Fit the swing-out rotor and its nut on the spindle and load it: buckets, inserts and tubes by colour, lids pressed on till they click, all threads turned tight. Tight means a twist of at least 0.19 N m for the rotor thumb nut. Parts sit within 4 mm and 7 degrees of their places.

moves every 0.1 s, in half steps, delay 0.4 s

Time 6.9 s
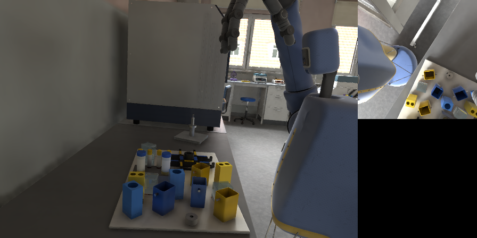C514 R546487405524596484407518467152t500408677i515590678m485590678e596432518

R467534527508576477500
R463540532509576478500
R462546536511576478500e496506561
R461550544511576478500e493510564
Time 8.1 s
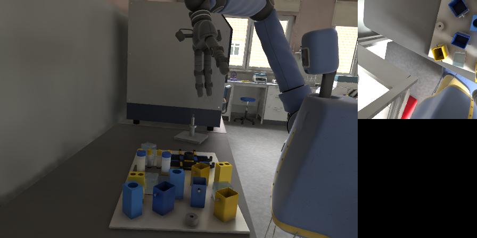C514 R521518433519589459502542591152t500408677i515590678m485590678e589438559

R486568591523562489500e498516541
R492564595523560491500e501516539
R496560594523556491500e501514537
R500556593522552493500e500514533
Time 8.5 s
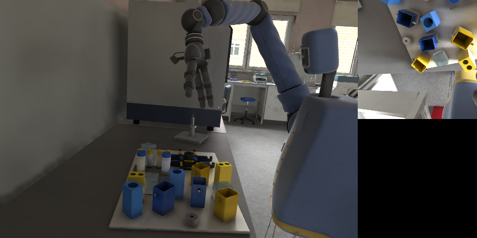C514 R516532450511592462547528584152t500408677i515590678m485590678e588441569

R505550590522548495500e499514531
R508546586522546495500e499514529
R509540580521542497500e498512524
R511534573519536498500e499512520
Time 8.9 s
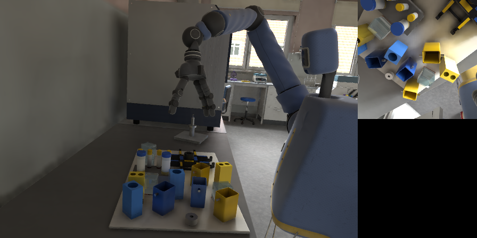C514 R514548474504597474584511554152t500408677i515590678m485590678e588447582

R513530565519532498500e500510518
R513524559517526498500e499510514
R511520550515522499500e499508512
R509516539512518501500e500506510
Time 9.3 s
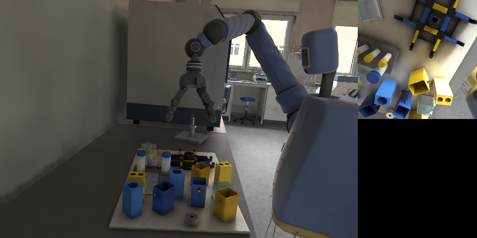C514 R515556491501599485596503528152t500408677i515590678m485590678e588450588

R509512531510514500500e498504508
R507506522506510499500e499504506
R505502512504508499500e497504503
R503500503
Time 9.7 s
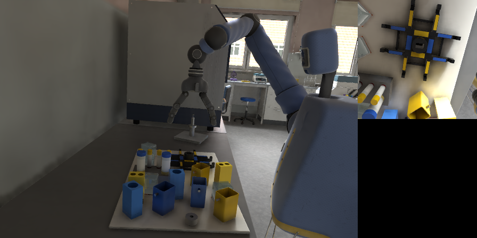C514 R518563505500600496600501507152t500408677i515590678m485590678e588453593

hold
hold
hold
hold
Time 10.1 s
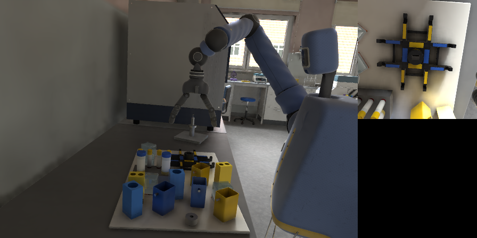C514 R519564509500600499600500501152t500408677i515590678m485590678e588453594

hold
R501496494
hold
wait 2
R502498499
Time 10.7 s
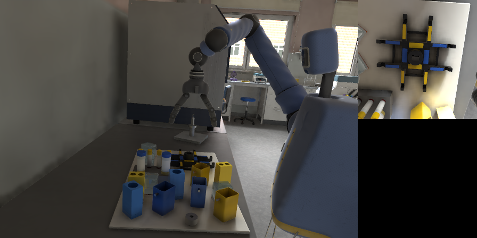C514 R519564509500600500600500501152t500408677i515590678m485590678e588453594

hold
hold
Re493496502
R501500496
Re491494504
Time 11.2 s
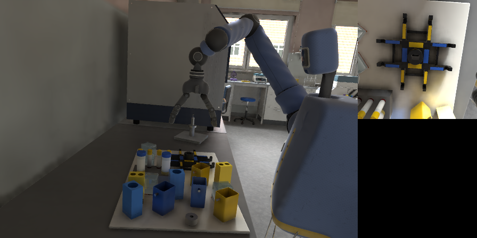C514 R519564509500600500600500501152t500408677i515590678m485590678e588453594

Re491494504
Re488490505
Re488492507
Re486490507
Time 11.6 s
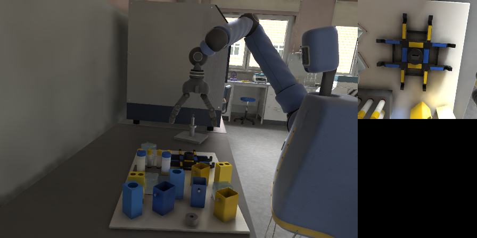C514 R519564509500600500600500502152t500408677i515590678m485590678e587452594

Re486488507
Re484486506
Re484486506
Re482486506
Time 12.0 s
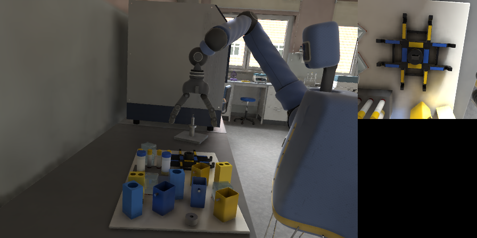C514 R519564509500600500600500502152t500408677i515590678m485590678e585450595

Re480484507
Re480482507
Re478482505
Re478482505
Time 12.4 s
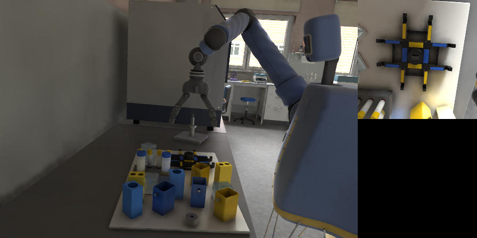C514 R519564509500600500600500502152t500408677i515590678m485590678e582446595

Re476482507
Re476482507
Re476480505
Re476480505
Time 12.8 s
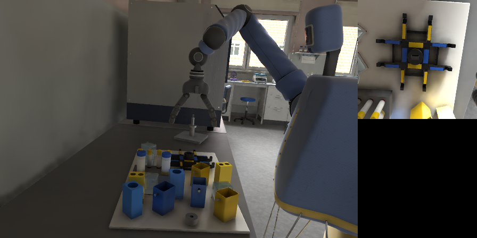C514 R519564509500600500600500501152t500408677i515590678m485590678e578442596

R500498498e476482505
Re476482505
Re476482505
Re476484505
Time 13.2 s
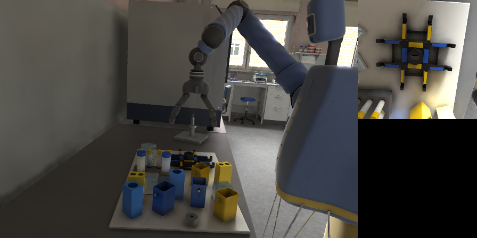C514 R519564509500600500600500501152t500408677i515590678m485590678e572436596

Re476484505
Re475484502
Re475484502
Re475484502
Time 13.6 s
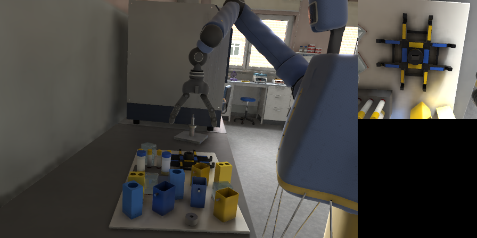C514 R519564509500600500600500502152t500408677i515590678m485590678e567432597

Re477484503
Re477484503
Re477486503
Re477486503
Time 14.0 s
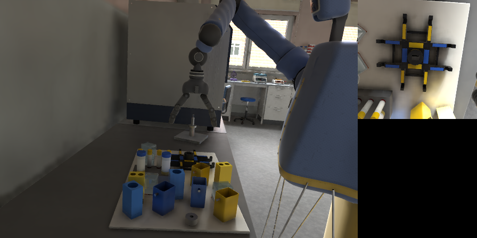C514 R519564509500600500600500501152t500408677i515590678m485590678e563428596

Re477486503
Re477486501
Re477488501
R503496497e477488503
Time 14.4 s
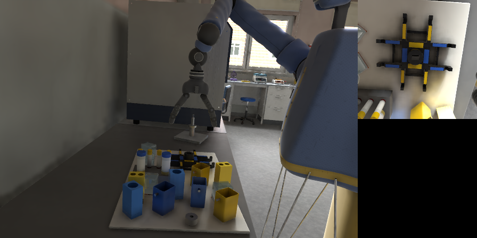C514 R519564509500600500600500502152t500408677i515590678m485590678e557423596

Re477488501
Re477488501
Re477488501
Re477488501
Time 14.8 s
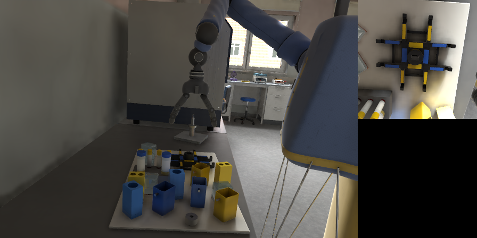C514 R519564509500600500600500502152t500408677i515590678m485590678e553421595

Re482490500
Re485492501
Re487496503
Re487494503
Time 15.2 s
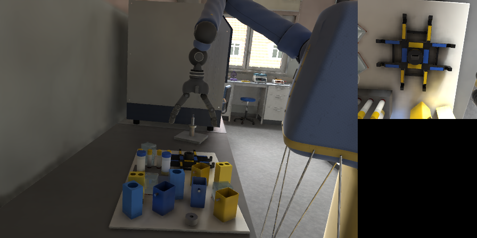C514 R519564509500600500600500502152t500408677i515590678m485590678e548417595

R500496498e489494502
Re489496502
R501496496e491498504
Re493498502
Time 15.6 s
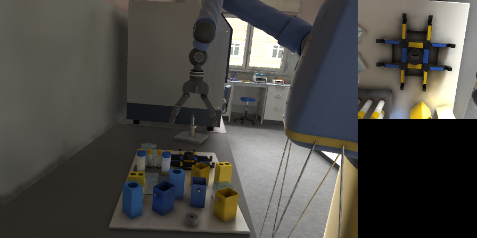C514 R519564509500600500600500502152t500408677i515590678m485590678e543415594

Re493498502
hold
Re497500503
hold
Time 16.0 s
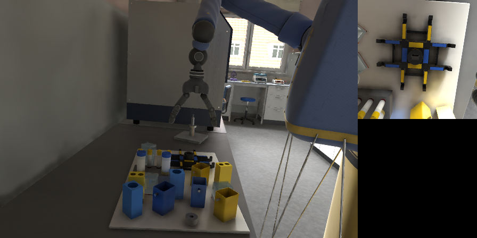C514 R519564509500600500600500502152t500408677i515590678m485590678e541413593

Re497500503
hold
hold
hold
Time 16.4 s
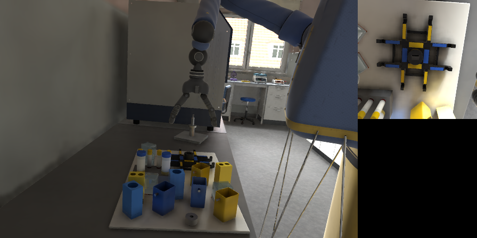C514 R519564509500600500600500502152t500408677i515590678m485590678e540413593

hold
hold
R500496498
R500496500 B499500501
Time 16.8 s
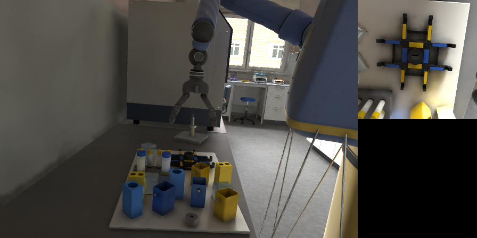C514 R519564509500600500600500502152t500408677i515590678m485590678e540412593

R498498501 B498500502
R497498503 B497500502
R497498505500502500500 B496500502
R496496507 B496500503
R494498509 B495500504
R491498510500502500500 B494500505
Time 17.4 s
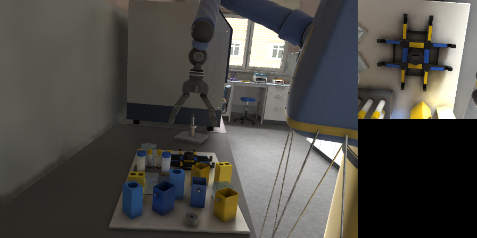C514 R518564509500600500600500502152t500408677i515590678m485590678e540412593

R493498511 B493501506
R493496513502502500500 B492501506
R490498514502504500500 B491500506
R488498516 B491500507
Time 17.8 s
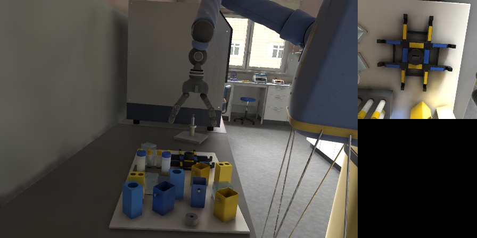C514 R518564509500600500600500502152t500408677i515590678m485590678e542413593

R487498520500502500500 B490500508
R485498521500504500500 B489500508
R485498521 B489500509
R485496521500504502500 B488501509
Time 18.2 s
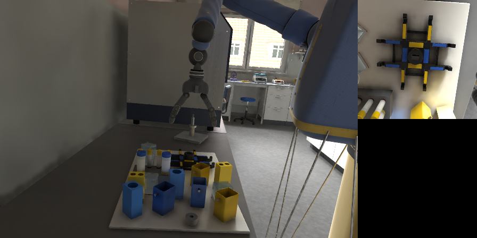C514 R519564509500600500600500502152t500408677i515590678m485590678e544413592

R484496523e512498517 B487501509
R484496525502504500500 B487500510
R481496526502504500500 B486500511
R480500530500504500500 B485500511
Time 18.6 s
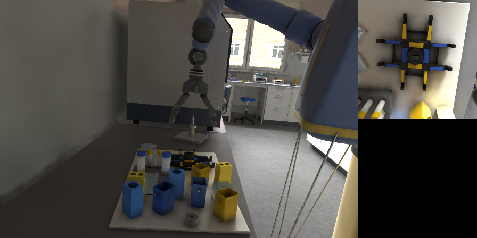C514 R519564509500600500600500502152t500408677i515590678m485590678e547414592

R481498528500504500500 B485501511
R481496528500506500500 B485501512
R478498530500506500500 B484500512
R480498530502504500500 B484500512
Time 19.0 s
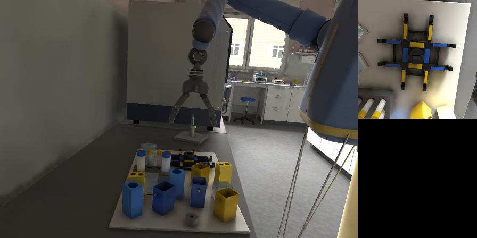C514 R518564509500600500600500502152t500408677i515590678m485590678e551413590

R480498532501504502500 B484500513
R478496534500506502500 B483500513
R478498534500506500500e512502519 B483501513
R479498534502506500500 B483501513
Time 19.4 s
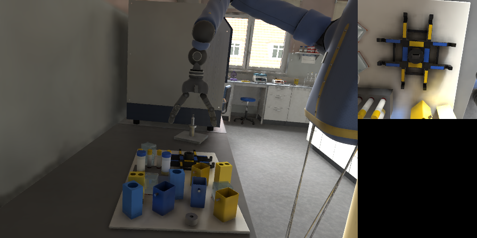C514 R519564509501600500600499502152t500408677i515590678m485590678e555414589

R476496531 B483500513
R476496533500504500500 B482500513
R477496536500506500500 B482501513
R477498536500506500500 B482501514
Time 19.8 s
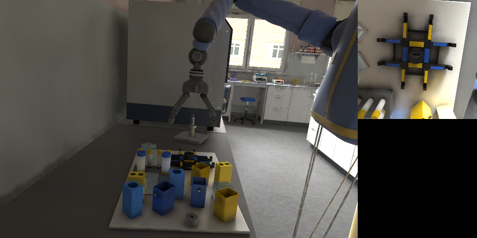C514 R519564509500600500600500502152t500408677i515590678m485590678e560414588

R479498534500506500500 B483500514
R478498534502506500500 B483500513
R477498536501506502500 B483500513
R478496534e508502516 B483501513
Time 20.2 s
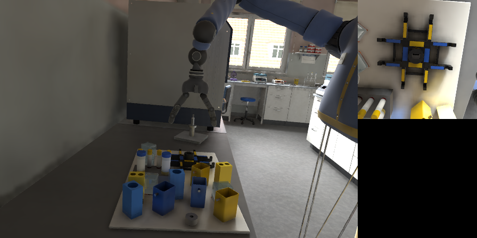C514 R518564508500600500600500502152t500408677i515590678m485590678e564415586

R478496534500504500500e507504514 B482501513
R478496532500506500500e507506514 B483500513
R480498532 B483500513
R478496532500504502500 B484501513
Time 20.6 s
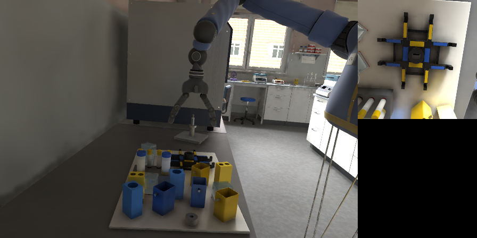C514 R518564508500600500600500502152t500408677i515590678m485590678e570416583

R480498532502506500500 B484501512
R480496530502506500500 B484500512
R481496528500504500500 B484500512
R483496529500504500500 B485500512
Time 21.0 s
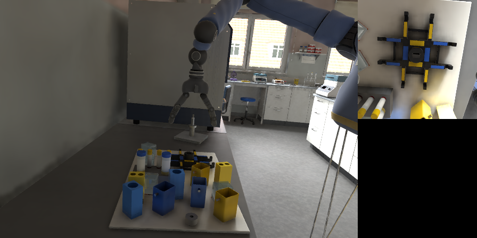C514 R518564508500600500600500503152t500408677i515590678m485590678e573416581

R483498529502504500500 B486500511
R481498528501504502500 B486501510
R484498525500504502500 B487501510
R484496523500504500500 B487500510
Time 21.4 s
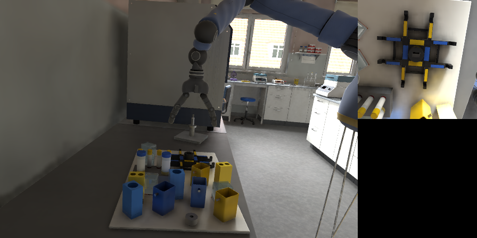C514 R519564508501600499600499503152t500408677i515590678m485590678e577417579

R485496521500504500500e501502504 B488500509
R487498521500504500500 B488500508
R487496520 B489500508
R487498520502504500500 B490500508
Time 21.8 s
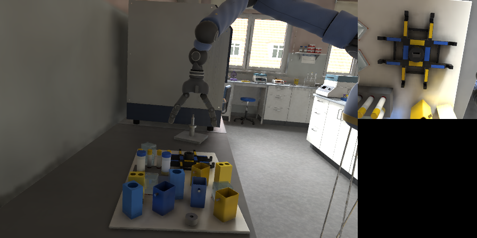C514 R519564507500600500600500503152t500408677i515590678m485590678e580418578

R489496518 B491501507
R490498516500502500500 B492501507
R490496514500502502500 B492500506
R493496513 B493500505
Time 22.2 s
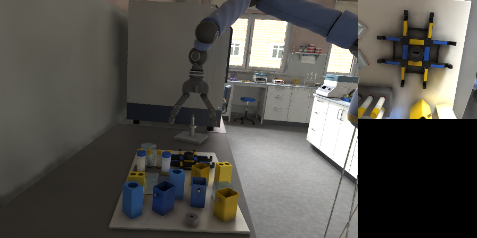C514 R519564508500600500600500502152t500408677i515590678m485590678e583418575

R495496511500502500500 B494500505
R494496507 B495500504
R495498505500502500500 B495500503
R497498505 B496500503
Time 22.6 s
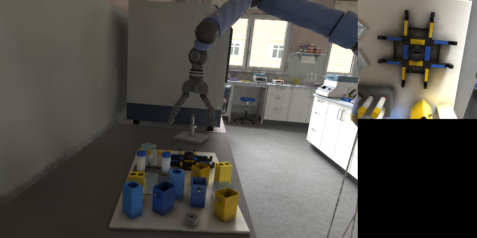C514 R519564507500600500600500503152t500408677i515590678m485590678e585419574

R499496504 B497500503
hold
R502498500 B499500501
hold
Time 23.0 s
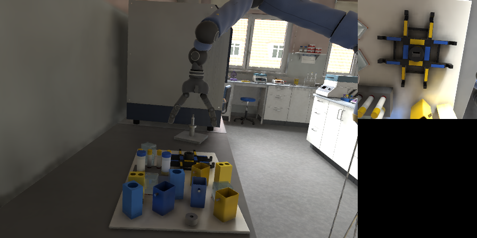C514 R519564507500600499600500502152t500408677i515590678m485590678e586419574

hold
hold
R503520503t500507500i500494500m500494500e491544519
R504548509500502500500t500512500i500488500m500488500e485586536
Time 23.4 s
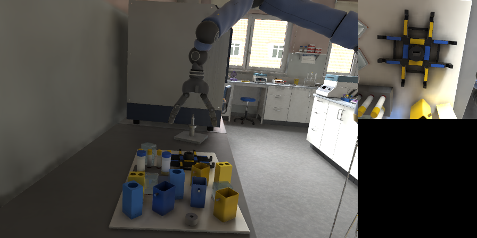C514 R519564507500600500600500503152t500408677i515590678m485590678e586420573

R504580517500504500500t500511500i500489500m500489500e483600535
R504592517502504500500t500509499i500490499m500490499e481588518
R504580509t500507499i500489499m500490499e485578513
R504556501t500506500i500489500m500489500e490570514
